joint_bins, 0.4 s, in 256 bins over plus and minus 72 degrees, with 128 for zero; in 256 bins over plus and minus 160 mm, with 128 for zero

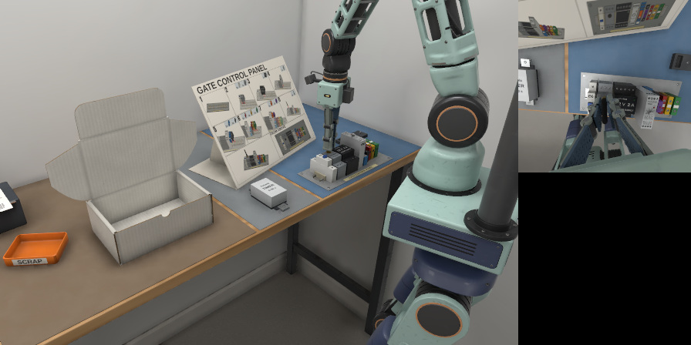R joints -6 17 -33 129 15 38 139, 359 -146 101, 0 0 -100, 6 -100 0, 11. Torso joints 430. Base. Camera -66 886 617, 47 -73 -49, -84 -54 0

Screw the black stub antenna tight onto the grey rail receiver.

136 126 138 128 123 127 88 40 128 128 128 128
